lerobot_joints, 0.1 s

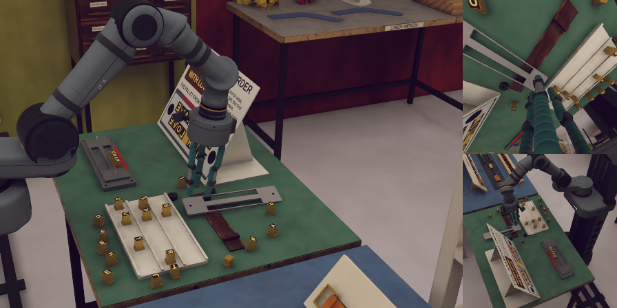R joints 17 -21 37 99 -12 62 -2, 552 -3 64, -15 5 -99, -23 -97 -2, 36. Torso joints 742. Base. Camera 80 -1230 853, 37 81 -47, 91 -40 2
{"j1.pos": 17.1, "j2.pos": -21.3, "j3.pos": 36.8, "j4.pos": 99.0, "j5.pos": -12.2, "j6.pos": 61.8, "j7.pos": -2.2, "grip.pos": 28, "t1.pos": 741.7, "forward.pos": 0.0, "left.pos": 0.0, "turn_left.pos": 0.0}

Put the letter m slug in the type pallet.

{"j1.pos": 19.8, "j2.pos": -16.1, "j3.pos": 42.5, "j4.pos": 87.7, "j5.pos": -16.5, "j6.pos": 70.5, "j7.pos": -9.0, "grip.pos": 28, "t1.pos": 741.7, "forward.pos": 0.0, "left.pos": 0.1, "turn_left.pos": 0.0}
